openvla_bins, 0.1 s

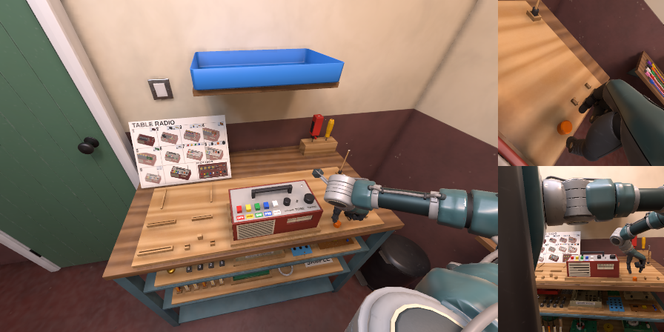R 328 180 656, 0 77 64, 91 -27 32, 26, tips 14 18 124, 15 75 125, 6 43 74, -10 40 66, -21 39 59. Base. Head -31 40. Camera 634, 0 -77 -64

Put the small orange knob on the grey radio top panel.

129 133 133 128 128 128 66 129 129 128 129 128 128 128 128 128 128 128 128 128 128 128 128 128 128 128 128
